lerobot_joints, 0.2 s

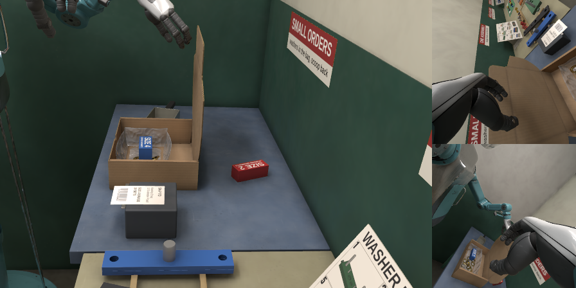R joints -4 60 45 120 126 -88 -38, 307 -327 437, 15 42 -89, 32 83 45, 48, tips 15 15 124, 21 78 125, 4 78 125. L joints 60 12 -49 102 32 -81 -16, 547 6 331, 51 18 -84, -39 92 -3, 49, tips 15 -15 124, 21 -78 125, 4 -79 125. Torso joints 378. Base. Camera 372 -1062 561, 24 87 -42, 97 -24 7
{"right_j1.pos": -3.6, "right_j2.pos": 59.7, "right_j3.pos": 44.9, "right_j4.pos": 120.3, "right_j5.pos": 126.4, "right_j6.pos": -88.2, "right_j7.pos": -38.1, "right_grip.pos": 50, "right_thumb_x.pos": 15.3, "right_thumb_y.pos": 15.3, "right_thumb_z.pos": 124.2, "right_index_x.pos": 21.1, "right_index_y.pos": 78.4, "right_index_z.pos": 125.4, "right_middle_x.pos": 4.2, "right_middle_y.pos": 78.4, "right_middle_z.pos": 125.1, "left_j1.pos": 59.8, "left_j2.pos": 12.4, "left_j3.pos": -49.3, "left_j4.pos": 102.3, "left_j5.pos": 31.6, "left_j6.pos": -80.8, "left_j7.pos": -16.4, "left_grip.pos": 51, "left_thumb_x.pos": 15.3, "left_thumb_y.pos": -14.9, "left_thumb_z.pos": 124.4, "left_index_x.pos": 21.1, "left_index_y.pos": -78.4, "left_index_z.pos": 125.2, "left_middle_x.pos": 3.8, "left_middle_y.pos": -78.7, "left_middle_z.pos": 125.1, "t1.pos": 378.3, "forward.pos": 0.0, "left.pos": 0.0, "turn_left.pos": 0.0}

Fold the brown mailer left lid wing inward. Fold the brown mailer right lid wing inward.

{"right_j1.pos": 1.0, "right_j2.pos": 65.5, "right_j3.pos": 36.1, "right_j4.pos": 117.8, "right_j5.pos": 127.7, "right_j6.pos": -86.7, "right_j7.pos": -45.2, "right_grip.pos": 50, "right_thumb_x.pos": 14.8, "right_thumb_y.pos": 15.0, "right_thumb_z.pos": 123.7, "right_index_x.pos": 21.0, "right_index_y.pos": 78.7, "right_index_z.pos": 125.2, "right_middle_x.pos": 4.2, "right_middle_y.pos": 78.0, "right_middle_z.pos": 124.9, "left_j1.pos": 62.4, "left_j2.pos": 13.9, "left_j3.pos": -48.9, "left_j4.pos": 98.0, "left_j5.pos": 40.1, "left_j6.pos": -76.8, "left_j7.pos": -28.0, "left_grip.pos": 51, "left_thumb_x.pos": 15.4, "left_thumb_y.pos": -14.9, "left_thumb_z.pos": 124.4, "left_index_x.pos": 21.1, "left_index_y.pos": -78.6, "left_index_z.pos": 125.2, "left_middle_x.pos": 3.9, "left_middle_y.pos": -78.2, "left_middle_z.pos": 125.0, "t1.pos": 378.3, "forward.pos": 0.2, "left.pos": 0.0, "turn_left.pos": 0.0}
